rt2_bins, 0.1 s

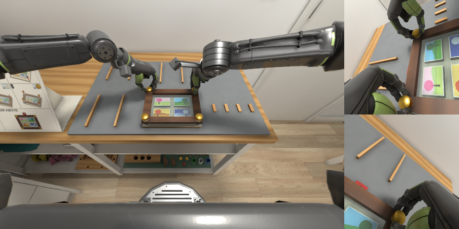R 502 -96 71, -1 0 -100, 100 -1 -1, 17, tips 17 32 124, 24 63 125, 6 64 125, -10 43 56, -22 41 51. L 504 99 72, 0 1 -100, -56 83 0, 17, tips 15 -32 124, 24 -65 125, 6 -63 126, -10 -43 56, -22 -42 51. Base. Head 0 54. Camera 96 1 451, 59 0 -81, 0 -100 0

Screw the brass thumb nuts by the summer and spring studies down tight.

0 128 128 128 127 128 96 249 128 128 128 128 128 128 128 128 128 128 128 128 128 128 128 128 129 128 128 128 97 249 128 128 128 128 128 128 128 128 128 128 128 128 128 128 128 128 128 128 128 128
